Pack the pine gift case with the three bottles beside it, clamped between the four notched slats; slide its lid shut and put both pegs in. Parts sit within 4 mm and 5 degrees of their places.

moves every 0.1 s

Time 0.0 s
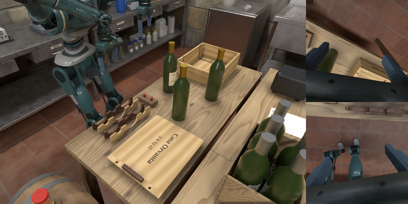C539 R444626477500600499462499407110e390534442 L486608550501600499538500593110e491566624

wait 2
R500499498
R500498495499501500500
R499496491498502499500
R499494488498503499500
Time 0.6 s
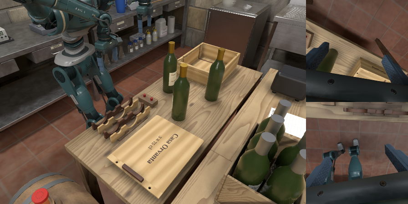C539 R444625475500600498461498408110e388534441 L486608550501600499538500593110e491566624

R498492485498504499500e488495500
R498491482497505499500e486494501
R497490480497505498500e483495501
R495489477497506498500e480496500
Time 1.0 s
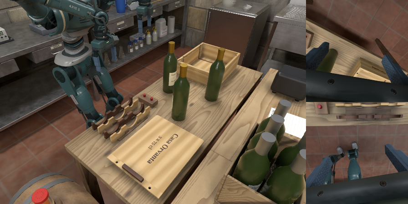C539 R443622467502600494455496411110e382532441 L486608550501600499538500593110e491566624

R494487475497506498500e478496500
R492486474497507498500e477497500
R491485473497508498500e475498500
R489485473497508498500e473500500
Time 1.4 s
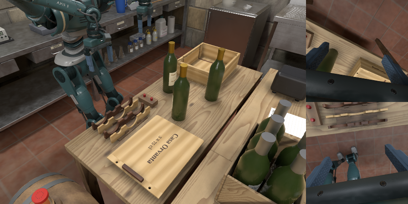C539 R440615456504599490445494416110e372531441 L486607550501600499538500593110e491566624

R487486473497508498500e472502501
R486486474498509497500e471504501
R484486475499509497500e470506500
R483488476500508498500e470508500
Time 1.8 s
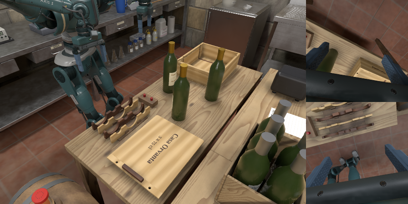C539 R433609445507599487435494424110e359533441 L486607550501600499538500593110e491566624

R482490478501508498500
R482492481502508498500
R483494484503507497500
R484496486504506497500e475520498
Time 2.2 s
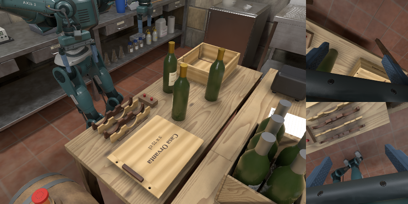C539 R425606437510599489427500432110e346539441 L486608550501600499538500593110e491566624

R485498489505505498500e478523497
R486500492505504498500e481525497
R489502495505503498500e484526496
R492503497506502498500e488526495
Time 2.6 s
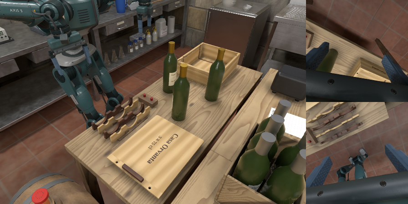C539 R420606433513599496423508437110e337550440 L486607550501600499538500593110e491566624

R495504499506500498500e491526495
R497505502506498498500e495529494
R500505504506497499500e498528493
R503504506506496499500e504526492
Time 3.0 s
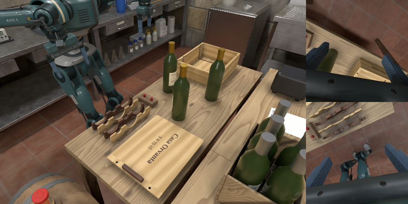C539 R418608434516598506424517437110e335562437 L486608550501600499538500593110e491566624

R505503507505495499500e508524492
R506502508504494499500e510522492
R507500508503493500500e512518492
R509499508502492500500e515514491
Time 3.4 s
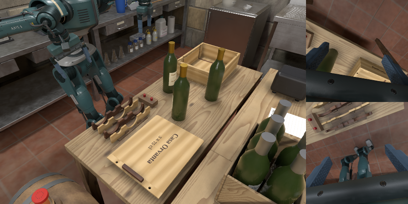C539 R421608437516598514430522432110e339571434 L486607550501600499538500593110e491566624

R510498508501491501500e516512492
R510496508500491501500e517508493
R509495508500492501500
R509494508499492501500
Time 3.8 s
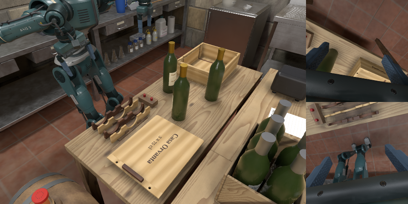C539 R425607441513598517439521423110e346575431 L486607550501600499538500593110e491566624

R508493507498492502500e519504495
R508492505497492502500
R507491504497492502500
R506491504496493502500
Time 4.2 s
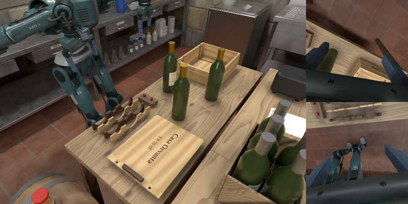C539 R428604443508599515449517416110e354577428 L486608550501600499538500593110e491566624

R505491503496494502500
R504491502496494502500
R503490501495495502500
R503491501495496502500
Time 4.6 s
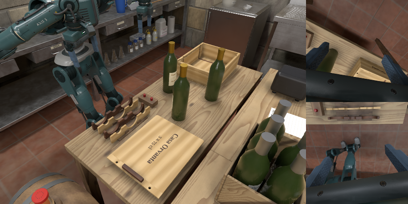C539 R430600444504600509456510411110e362578427 L486608550501600499538500593110e491566624

R502492500496496502500
R501492500497497502500
R501493500497497501500
R501494500497498501500e486457504 Le499500500
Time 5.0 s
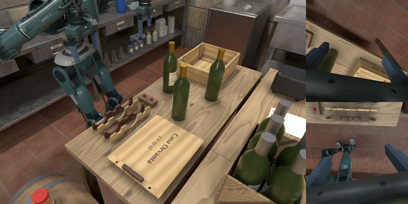C539 R431596444502600503460504408110e366577426 L486608550501600499538500593110e491566625

R500495499497499501500e485458504
R499494498498500501500e487465504
R498495497
hold
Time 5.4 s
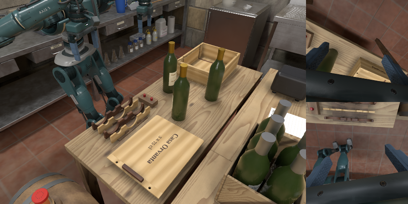C539 R431594444500600500462500408110e363567427 L486607550501600499538500593110e491566625

hold
hold
R500500500499500500500
hold
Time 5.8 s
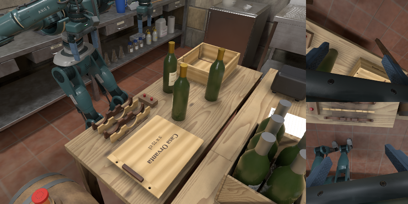C539 R431594444500600500462500408110e363566427 L486608550501600499538500593110e491566625

B502500499
B509498494
B521496485
B535493477
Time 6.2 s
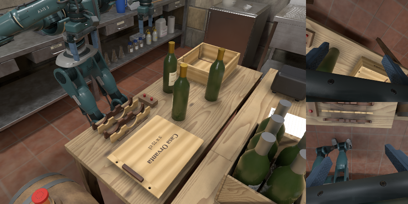C539 R432594441500600499460500408110e364566425 L489607547501600499540500592110e496566620

B546491470
R502501499 B554489464
B559488460
B562487458
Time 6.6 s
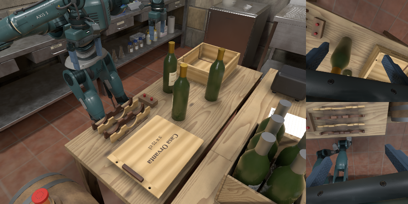C539 R438594423500600500451500413110e368566415 L506608522501600499549500587110e520566595

B562487458
B560487459
B554488463
B546490468
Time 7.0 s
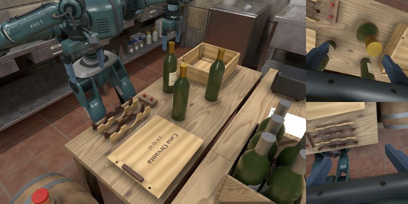C539 R443594402500600500440500420110e372566402 L522608492500600499559500581110e544566563

B536493475
B525496483
B512498492
hold
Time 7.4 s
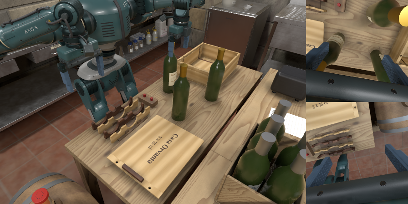C539 R444595392500600500436500423110e373566397 L528608477500600500564500577110e554566547

hold
hold
hold
hold
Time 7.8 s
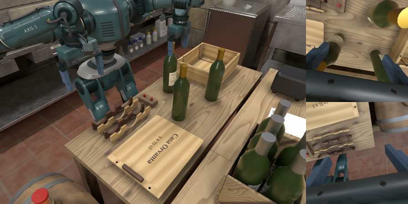C539 R443594393500600500436500423110e373566397 L527608478500600499563500577110e554566548

hold
L492494495500496500460
L483487489500491500460
L471482481500485500460
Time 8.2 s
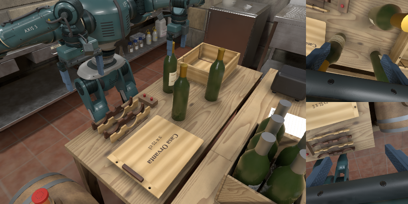C539 R443594393500600500436500423110e373566397 L524605476500600499558500581100e553564544

L461480475500481500460
L454483470500478500460
L450489467500476500460
L448497466500475500460e474484452
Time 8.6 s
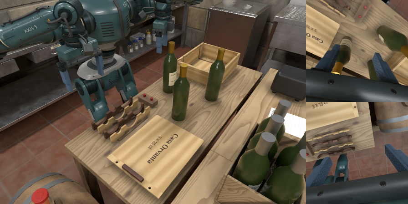C539 R443594393500600500436500423110e373566397 L505598464501600500530500595064e546556525

L448506466500475500468e471487454
L452519469499473500500
L458532473499472501500
L468545479500472501500
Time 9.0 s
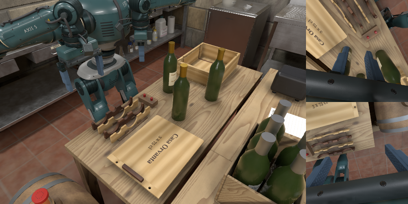C539 R443594393500600500436500423110e373566397 L484605451501600500491500600032e534554507

L478555485500473500500
L484561490499474500500
L488562493499476500500
L489563493500476500500
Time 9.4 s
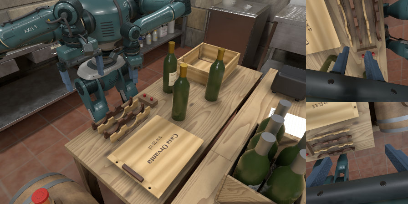C539 R443594393500600500436500423110e373566397 L476630445501600500454500589032e528565498

L489562493500477501500
L490557494499479500500
L492550495499481500500
L493537496499485500500
